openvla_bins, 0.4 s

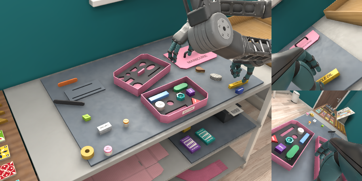R 200 -150 1231, 0 77 64, -85 34 -41, 73, tips 15 3 124, 24 91 126, 6 91 125, -10 40 66. L 457 -58 1234, 0 77 64, 46 57 -68, 27, tips 15 -26 125, 24 -68 125, 6 -68 126, -10 -40 66. Base. Camera 1560, 0 -77 -64

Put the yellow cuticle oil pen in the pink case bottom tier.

128 128 128 128 128 128 195 128 128 128 128 128 128 128 128 128 128 128 128 128 140 138 128 128 128 70 128 128 128 128 128 128 128 128 128 128 128 128 128 128 128
